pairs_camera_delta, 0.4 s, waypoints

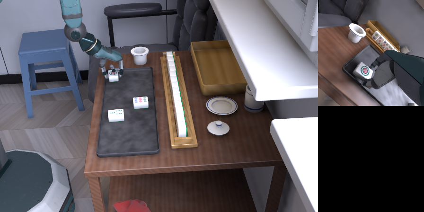R -175 -121 1445, 2 78 63, 99 -10 10, 21, tips 15 20 124, 15 70 126, 7 43 74. Camera 779, -3 -81 -59

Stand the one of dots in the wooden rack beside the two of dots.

position x=+7 y=-5 z=+2 rotation rx=+1.9 ry=+1.8 rz=+1.2 grip=-16 thumb thumb_x=+0 thumb_y=+7 thumb_z=-1 index index_x=+1 index_y=-6 index_z=-1 middle middle_x=+0 middle_y=+0 middle_z=-5
